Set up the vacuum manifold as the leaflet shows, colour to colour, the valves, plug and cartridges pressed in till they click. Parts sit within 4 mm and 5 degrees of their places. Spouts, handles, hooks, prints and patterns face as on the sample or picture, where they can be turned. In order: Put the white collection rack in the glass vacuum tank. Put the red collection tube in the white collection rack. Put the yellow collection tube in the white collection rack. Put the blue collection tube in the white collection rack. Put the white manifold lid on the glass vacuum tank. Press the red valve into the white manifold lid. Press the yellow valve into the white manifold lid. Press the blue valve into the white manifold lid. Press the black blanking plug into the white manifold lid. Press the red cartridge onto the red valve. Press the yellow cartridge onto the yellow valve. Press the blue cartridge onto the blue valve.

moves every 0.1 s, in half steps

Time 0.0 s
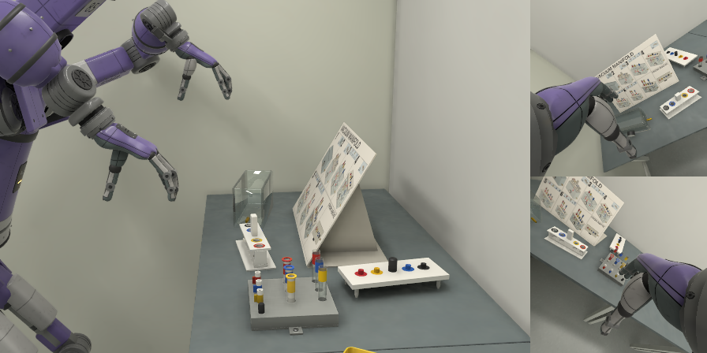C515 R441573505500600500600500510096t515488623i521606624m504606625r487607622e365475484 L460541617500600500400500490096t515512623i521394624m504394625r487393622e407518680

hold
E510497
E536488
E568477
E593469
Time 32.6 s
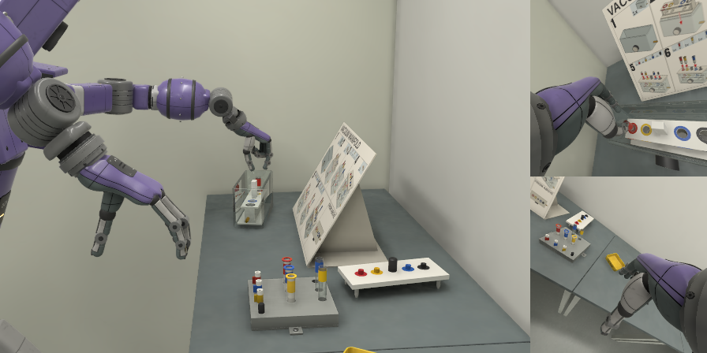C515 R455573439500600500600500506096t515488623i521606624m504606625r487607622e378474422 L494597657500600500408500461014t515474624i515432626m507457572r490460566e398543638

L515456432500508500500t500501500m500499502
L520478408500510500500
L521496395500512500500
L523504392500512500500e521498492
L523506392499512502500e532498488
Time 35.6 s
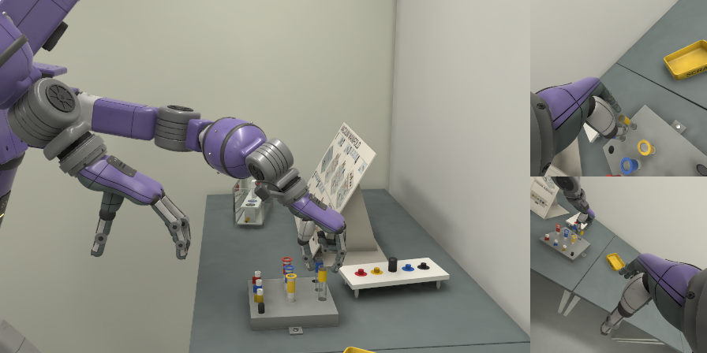C515 R455573439500600500600500506096t515488623i521606624m504606625r487607622e378474421 L526609501500600500402500521015t515474624i515431626m507457574r490460566e451553561

hold
L502502501
hold
L500500500
Lt500495500i500507500
Lt500489500i501512500
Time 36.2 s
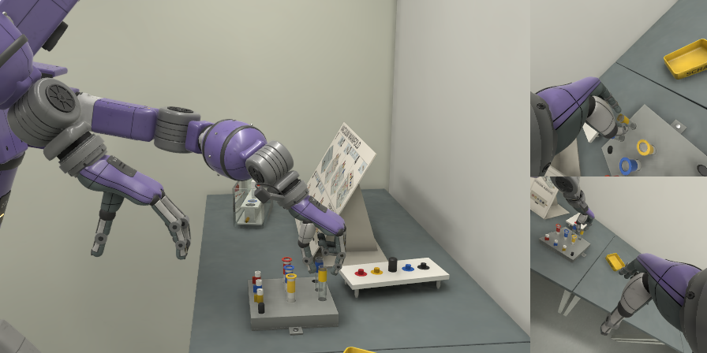C515 R455573439500600500600500506096t515488623i521606624m504606625r487607622e378474421 L526610501500600500402500521011t515472624i515435626m507457574r490460566e451554561

Lt500497500i500504499
Lt500492498i501508497m500500498r500499498
Lt500499500i501504499m499500500r500499500
Lt500495499i501508499m500500499r500500499
Lt501491498i502511498m500500497r500500497
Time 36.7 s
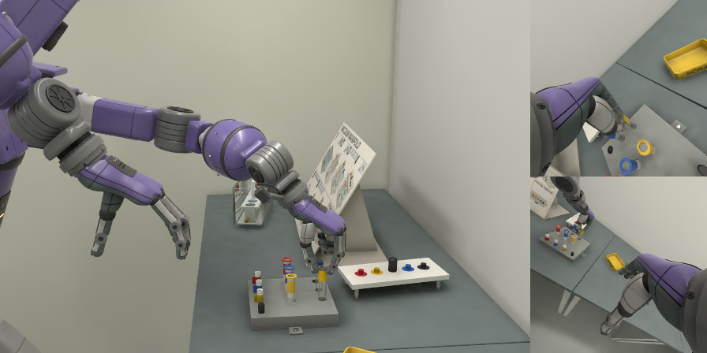C515 R455573439500600500600500506096t515488623i521606624m504606625r487607622e378474421 L526610501500600500402500521004t515468624i516442625m506456573r490459565e451554561

Lt501490497r500500497
L500492500t501489497m500500497r500500497
L500480500i501510497m500500497r500500497
L500464500m500500497
L500446500m500500497r500499497
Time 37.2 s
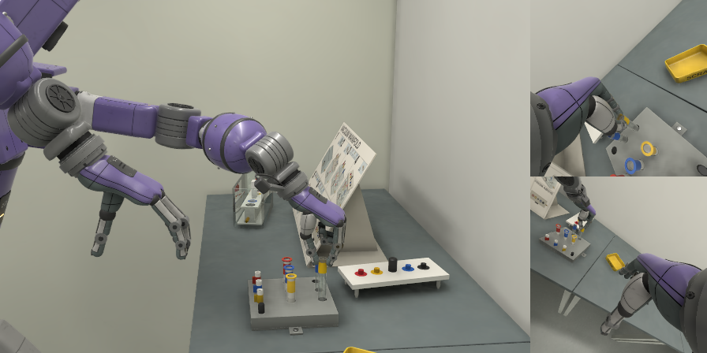C515 R455573439500600500600500506096t515488623i521606624m504606625r487607622e378474421 L526604501500600500402500521003t515467624i516442626m506456568r490459560e451552562

L498428504
L498412510500498500500m500500497r500499497e505450518
L495406526500496500500e503446532
L489414550502494501500e500454548
L483432571500492500500m500499498r500499499e495466568
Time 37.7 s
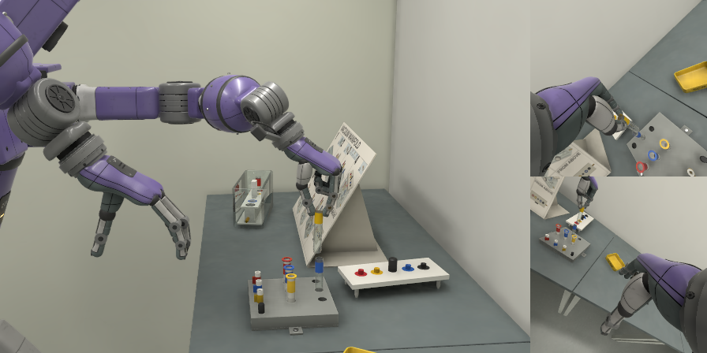C515 R455573439500600500600500506096t515488623i521606624m504606625r487607622e378474422 L524581509501600500401501517003t515467624i516442626m507456565r490458557e452540570

L479458589499490502500e485480586
L479476600499488502500
L477490604502488501500
L476498601502488501500
L477498604499488502500e465500583
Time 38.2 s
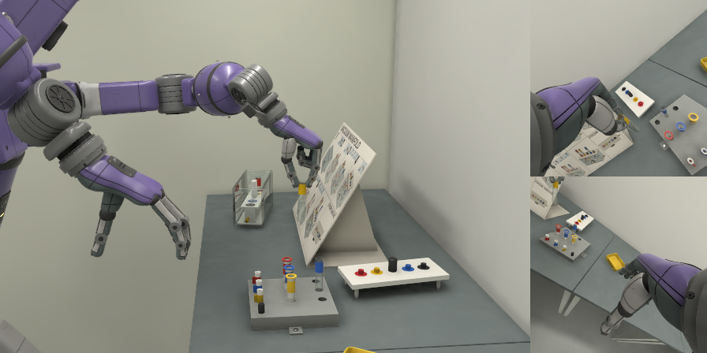C515 R455573439500600500600500506096t515488623i521606624m504606625r487607622e378475421 L518576536501600500400501506004t515467624i516442626m507455563r490457556e446538594

L478498602499488502500e461496577
L478496602500488500500e460498570
L477496604502488501500e453500569
L477498604501488503500e451500564
L478496602499488502500e449500558
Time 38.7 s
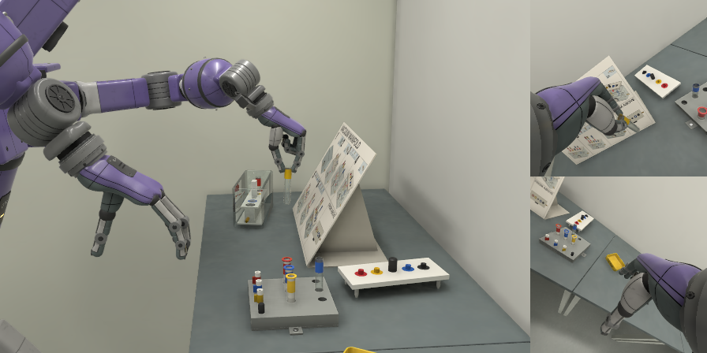C515 R455573439500600500600500506096t515488623i521606624m504606625r487607622e378474422 L512575565500600500400500494004t515467624i516442626m507455563r490457556e434537614

L477496604500488500500e446500557
L478498602502488501500e447498549
L479498605502488501500
L478496602500488500500
L476498601500488500500
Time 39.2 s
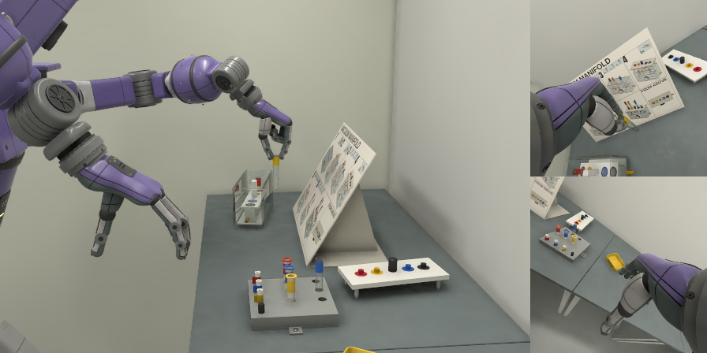C515 R455573439500600500600500506096t515488623i521606624m504606625r487607622e378475420 L506574593500600500401500483004t515467624i516442626m507455563r490457556e419538627

L477496604500488500500
L476498606500488500500
L478496602500488500500
L477496604502488501500
L476496606502486501500e461492518
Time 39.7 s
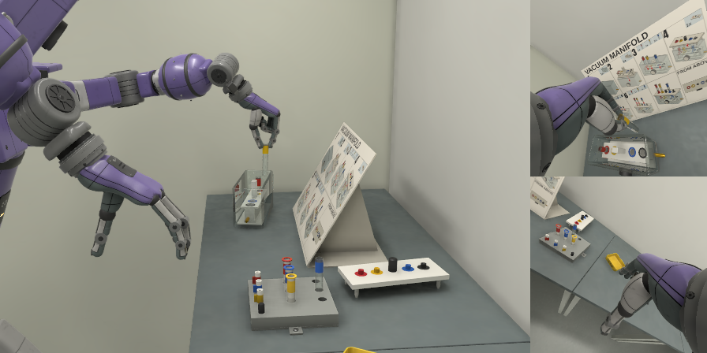C515 R455573439500600500600500506096t515488623i521606624m504606625r487607622e378475421 L499574622500600500404500472004t515467624i516442626m507455563r490457556e405538635

L478498602500486500500t502490497e460494515
L478498602500488500500e468496512
L477502604500488500500
L480518588500490500500
L484546565502492501500
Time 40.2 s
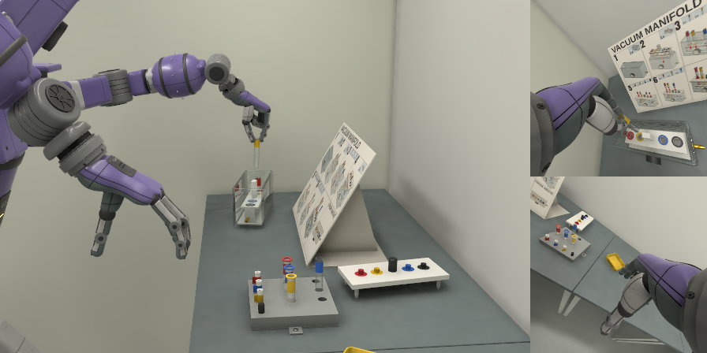C515 R455573439500600500600500506096t515488623i521606624m504606625r487607622e378475421 L493576648500600500408500462004t516467624i516442626m507455563r490457556e397538638

L491568540
L498582519
L500574504
L500552500
L498526499
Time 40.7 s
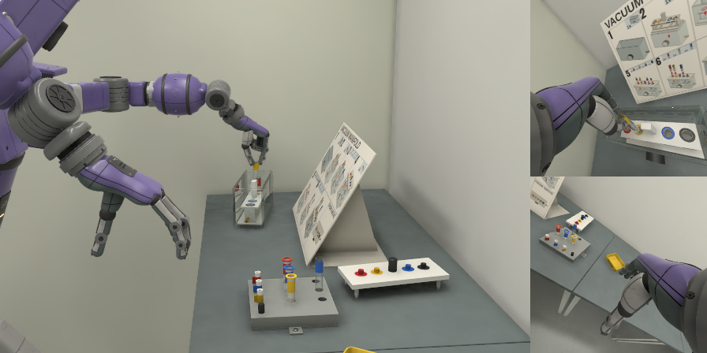C515 R455573439500600500600500506096t515488623i521606624m504606625r487607622e378475421 L493594651500600501408500461004t516467624i516442626m507455563r490457556e395542638

L498510499
L500502500
hold
L501500498498500499500
hold
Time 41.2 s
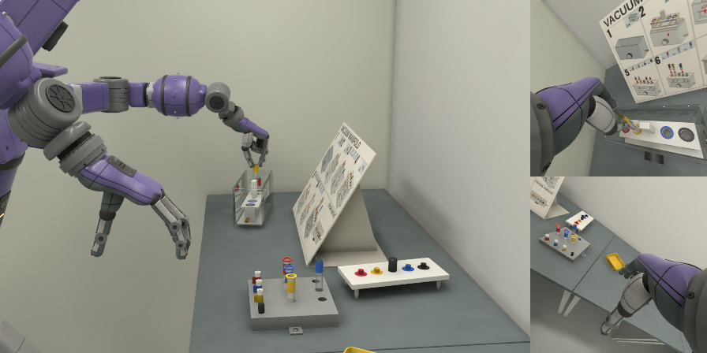C515 R455573439500600500600500506096t515488623i521606624m504606625r487607622e378475421 L493595651500600500408500461004t516467624i516442626m507455563r490457556e395542638

hold
L504508502
L505518502
L504528500
L501536498t500491498i502511496
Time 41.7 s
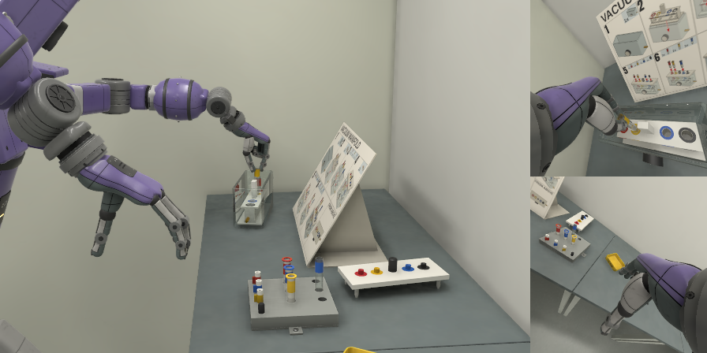C515 R455573439500600500600500506096t515488623i521606624m504606625r487607622e378475421 L493599651500600500408500461004t516467624i516442626m507455563r490457556e396543638

L498540499
L497538501
L497530501
L498522499
L500510500
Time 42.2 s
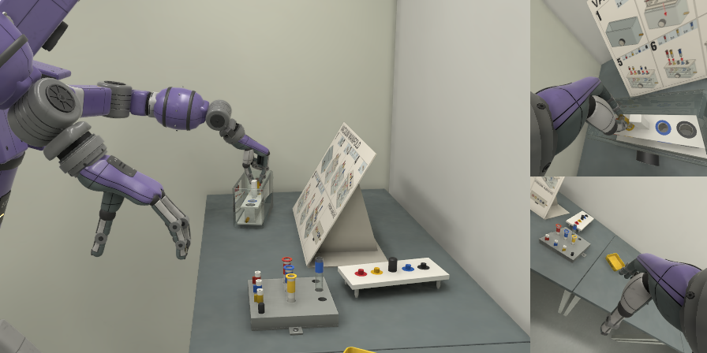C515 R455573439500600500600500506096t515488623i521606624m504606625r487607622e378475421 L493607651500600500408500461004t516468625i516443625m507455563r490457556e396546638

hold
L500500500
hold
Lt501492498i501507498
Lt500497499i500502499
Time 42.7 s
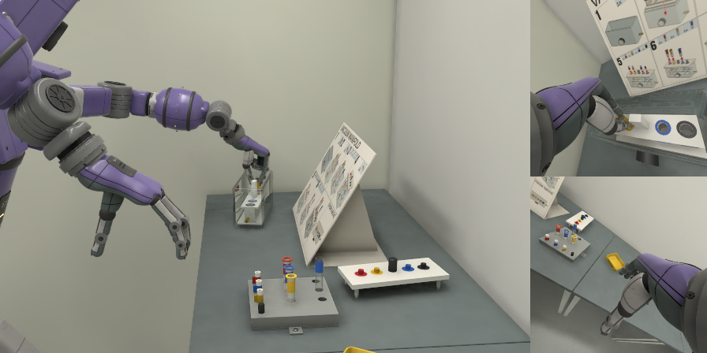C515 R455573439500600500600500506096t515488623i521606624m504606625r487607622e378475421 L493608651500600500408500461004t516468625i516443625m507455563r490457556e397546638

Lt500501500i500499500
Lt500502500i500499500
Lt500502500i500499500
Lt500502500i500498500
Lt500505500i499493500m500500502r500501502
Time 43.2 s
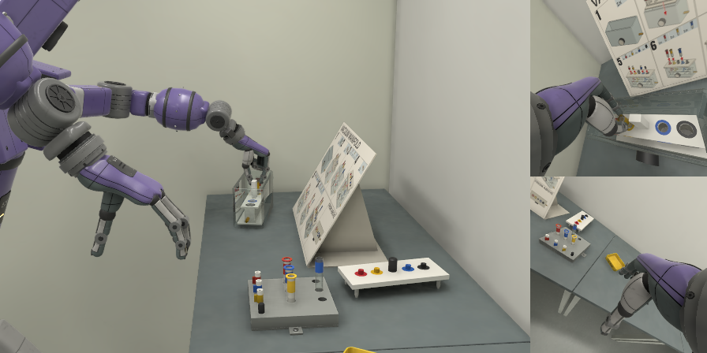C515 R455573439500600500600500506096t515488623i521606624m504606625r487607622e378475421 L493607651500600500408500461009t515471625i516441626m507455563r490457556e396546638

Lt500503500m500499504r500501505
Lt500501500m500501506r500501505
Lt500499500m500501503r500501506
Li500498500m500502505r500501505
L500498500t500499500m500501505r500501504
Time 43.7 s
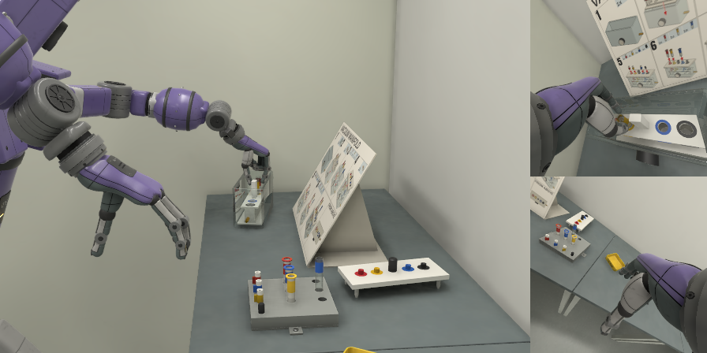C515 R455573439500600500600500506096t515488623i521606624m504606625r487607622e378475421 L493607651500600500408500461012t515473625i515435625m507457570r490459564e396546638

L500494500m499500505
L502484501i499498500
L501470498
L502450490500502500500m500500501
L505436478500504500500t500502500i500499500e499478502
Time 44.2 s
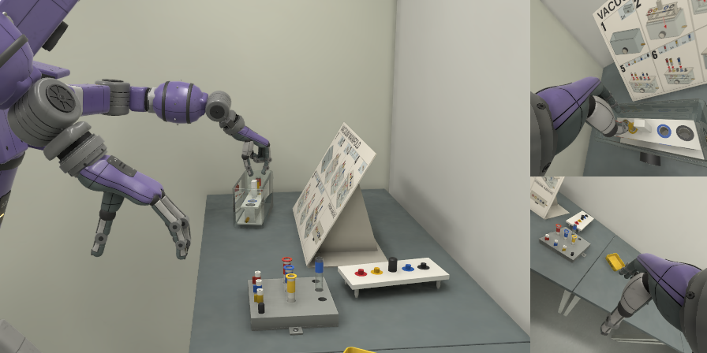C515 R455573439500600500600500506096t515488623i521606624m504606625r487607622e378475421 L493601651500600500408500461013t515473625i515433625m506456574r490460565e396544638

L511446450500508500500
L517466424500514500500
L522488407499518502500
L525500401500518500500
L525506397500518500500
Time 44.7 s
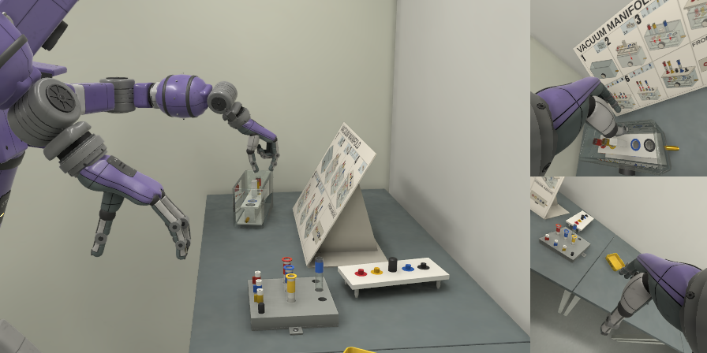C515 R455573439500600500600500506096t515488623i521606624m504606625r487607622e378475421 L499593627501600500403501475015t515475625i515432626m506457574r490460565e400542637

L523506396500518500500e537500486
L524504394500518500500
L525504397500518500500
L524506394499520502500
L524506394499520502500
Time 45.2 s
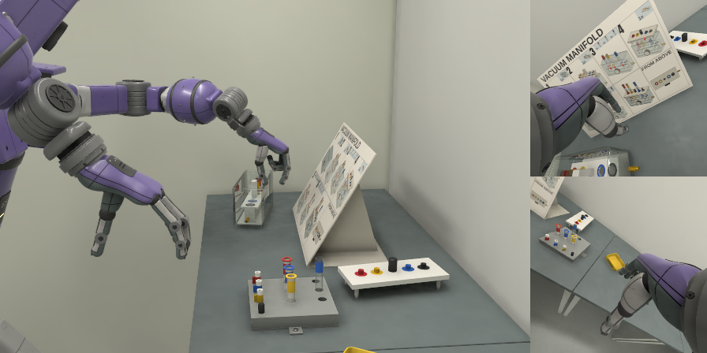C515 R455573439500600500600500506096t515488623i521606624m504606625r487607622e378475421 L504594601500600500400500491015t515475625i515432626m506457574r490460565e412544631

L525504397500518500500
L524504394498518499500e554504463
L525504397498518499500e553502460
L525504397500518500500e553504456
L524506399500518500500e554506450
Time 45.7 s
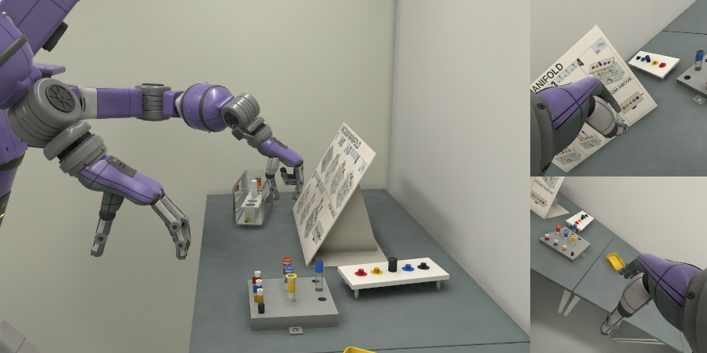C515 R455573439500600500600500506096t515488623i521606624m504606625r487607622e378474422 L512595570500600500400500510015t515475625i515432626m506457574r490460565e427546621

L525506397500520500500e551506446
L524506399500518500500e547506444
L522506398500518500500e548506438
L523504396499518497500e546506433
L525506397499518497500e540508430
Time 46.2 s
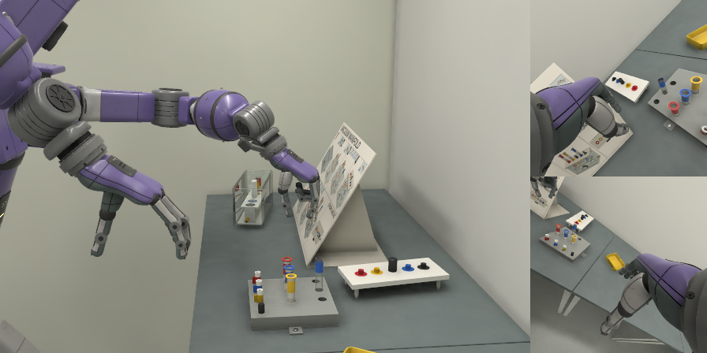C515 R455573439500600500600500506096t515488623i521606624m504606625r487607622e378475421 L518597542500600500404500527015t515475625i515432626m506457574r490460565e440547604

L525510395500520500500e540506421
L523514396500518500500e537506418
L524520399500518500500e531508413
L522528407499516497500
L515536428499512497500
